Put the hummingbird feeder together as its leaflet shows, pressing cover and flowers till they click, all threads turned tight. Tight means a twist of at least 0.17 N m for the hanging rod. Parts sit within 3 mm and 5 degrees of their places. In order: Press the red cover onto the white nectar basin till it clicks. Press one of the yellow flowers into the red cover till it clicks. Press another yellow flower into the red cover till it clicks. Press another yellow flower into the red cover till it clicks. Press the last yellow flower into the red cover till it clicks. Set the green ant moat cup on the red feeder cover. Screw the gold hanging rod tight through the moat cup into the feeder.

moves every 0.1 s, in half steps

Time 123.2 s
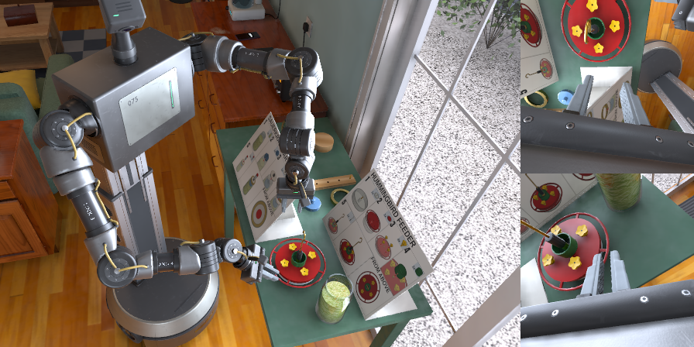C546 R531804427574567502489514402011e419753402 L541766465500600500400500500040e542671521

hold
hold
hold
hold
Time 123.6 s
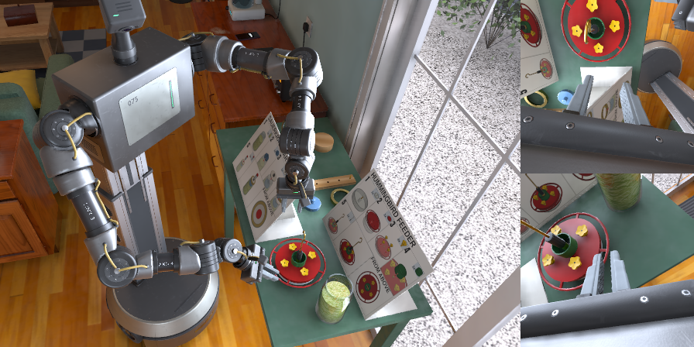C546 R531804427574567501489514402011e419753402 L541766465500600500400500500040e542671521

done
